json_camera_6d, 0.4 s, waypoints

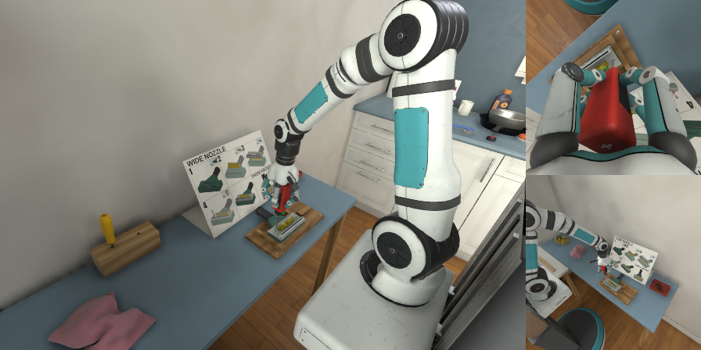R 55 84 927, -8 84 53, -78 -39 50, 38, tips 0 -31 145, 25 -7 144, 9 21 143, -18 20 144, -26 -12 145. Base. Camera 753, 8 -84 -53
{"arm": {"position": [0.055, 0.084, 0.927], "rotation": [-0.625, 0.370, -0.687, -0.776, -0.388, 0.497], "gripper": 0.038, "thumb": [0.000, -0.031, 0.145], "index": [0.025, -0.007, 0.144], "middle": [0.009, 0.021, 0.143], "ring": [-0.018, 0.020, 0.144], "little": [-0.026, -0.012, 0.145]}, "base": [0.000, 0.000, 0.000]}

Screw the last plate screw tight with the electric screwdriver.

{"arm": {"position": [0.055, 0.081, 0.926], "rotation": [-0.482, 0.429, -0.764, -0.872, -0.321, 0.369], "gripper": 0.023, "thumb": [0.001, -0.010, 0.135], "index": [0.001, 0.003, 0.129], "middle": [0.003, 0.002, 0.132], "ring": [-0.007, -0.004, 0.129], "little": [0.002, -0.003, 0.128]}, "base": [0.000, 0.000, 0.000]}
